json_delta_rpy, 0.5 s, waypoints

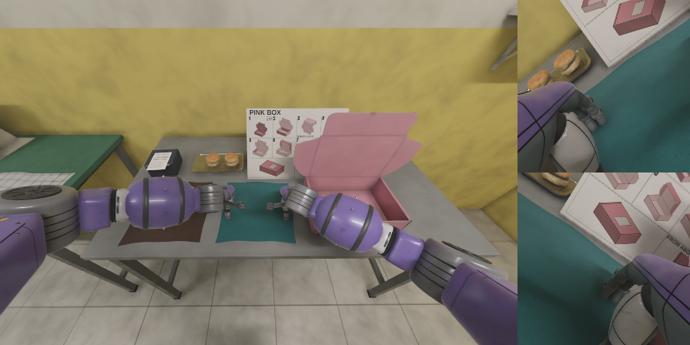R 514 -100 14, 1 1 -100, 100 -3 1, 68, tips 14 5 124, 21 87 126, 4 88 125, -12 86 122. L 520 109 14, 1 0 -100, -100 2 -1, 69, tips 14 -5 124, 21 -89 126, 4 -89 125, -12 -87 122. Base. Head 0 45. Camera 135 0 582, 71 0 -71, 0 -100 0

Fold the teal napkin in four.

{"right": {"position": {"x": -0.3, "y": -0.8, "z": -6.9}, "rotation": {"roll": -0.2, "pitch": -0.1, "yaw": -0.1}, "grip": 0.00, "thumb": {"thumb_x": 5.3, "thumb_y": 53.3, "thumb_z": -14.0}, "index": {"index_x": -0.6, "index_y": -34.2, "index_z": -6.9}, "middle": {"middle_x": 0.0, "middle_y": -26.2, "middle_z": -3.6}, "ring": {"ring_x": 0.0, "ring_y": -14.9, "ring_z": 0.0}}, "left": {"position": {"x": -0.4, "y": 0.8, "z": -7.0}, "rotation": {"roll": 0.1, "pitch": 0.0, "yaw": 0.0}, "grip": 0.00, "thumb": {"thumb_x": 4.2, "thumb_y": -52.4, "thumb_z": -13.5}, "index": {"index_x": -0.6, "index_y": 35.2, "index_z": -6.1}, "middle": {"middle_x": 0.0, "middle_y": 24.6, "middle_z": -3.0}, "ring": {"ring_x": 0.0, "ring_y": 13.5, "ring_z": 0.0}}, "base": {"forward": 0.2, "left": 0.0, "turn_left": 0.0}}
